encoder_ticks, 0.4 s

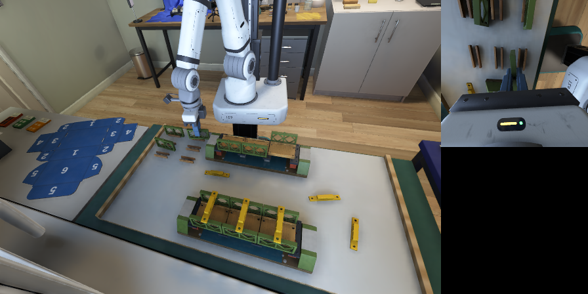R joints 24 10 140 0 30 64, 356 -135 72, 0 0 -100, -100 -2 0, 9. Torso joints 378. Camera 926 112 599, -67 -19 -72, -18 98 -10
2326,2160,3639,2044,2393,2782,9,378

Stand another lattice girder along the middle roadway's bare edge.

2252,2044,3615,2044,2531,2884,0,378
